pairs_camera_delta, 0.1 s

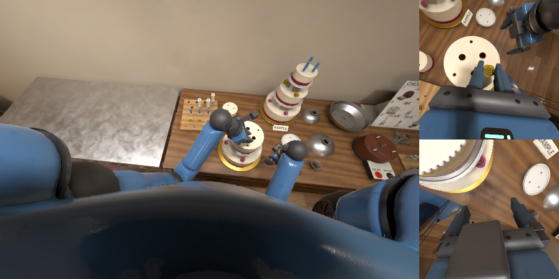R 335 85 720, 11 20 97, 79 -61 4, 94. L 175 -10 631, 62 25 74, 14 90 -42, 25. Base. Camera 854, 0 -43 -90

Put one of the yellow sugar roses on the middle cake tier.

R: position x=+0 y=+0 z=+0 | L: position x=+10 y=+17 z=+4 rotation rx=-0.2 ry=+0.2 rz=+0.0 grip=-5 | base forward=+0 left=+0 turn_left=+0.0
